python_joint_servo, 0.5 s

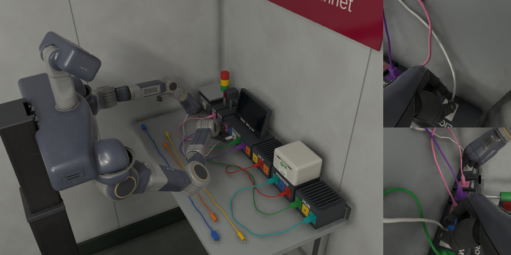R joints -13 61 -59 42 39 -34 -44, 659 168 44, 66 -8 -75, 11 99 -1, 0, tips 17 36 125, 17 54 126, 7 44 68, -10 41 61, -21 41 55. L joints 52 68 -79 50 73 -47 -129, 684 461 44, 76 46 -46, 0 71 70, 0, tips 16 -38 124, 16 -56 125, 6 -44 68, -10 -41 61, -21 -40 55. Torso joints 570. Base. Camera -80 -1041 1091, 36 74 -57, 88 -46 -5
right.servo_j([-0.234, 1.063, -1.036, 0.737, 0.686, -0.594, -0.767])
right.gripper.move(0.000)
right.move_thumb(0.017, 0.036, 0.125)
right.move_index(0.017, 0.054, 0.126)
right.move_middle(0.007, 0.044, 0.068)
right.move_ring(-0.010, 0.041, 0.061)
right.move_little(-0.021, 0.041, 0.055)
left.servo_j([0.907, 1.185, -1.379, 0.871, 1.281, -0.813, -2.259])
left.gripper.move(0.000)
left.move_thumb(0.016, -0.038, 0.124)
left.move_index(0.016, -0.056, 0.125)
left.move_middle(0.006, -0.044, 0.068)
left.move_ring(-0.010, -0.041, 0.061)
left.move_little(-0.021, -0.040, 0.055)
torso.move(0.570)
base.move(0.000, 0.000, 0.000)

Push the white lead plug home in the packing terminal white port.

right.servo_j([-0.243, 1.090, -1.020, 0.660, 0.763, -0.563, -0.860])
right.move_thumb(0.016, 0.044, 0.123)
right.move_index(0.017, 0.049, 0.124)
right.move_middle(0.007, 0.044, 0.069)
right.move_ring(-0.010, 0.040, 0.061)
right.move_little(-0.021, 0.040, 0.055)
left.servo_j([0.898, 1.185, -1.377, 0.859, 1.284, -0.812, -2.263])
left.move_thumb(0.015, -0.042, 0.123)
left.move_index(0.017, -0.053, 0.124)
left.move_middle(0.006, -0.044, 0.069)
left.move_ring(-0.010, -0.041, 0.060)
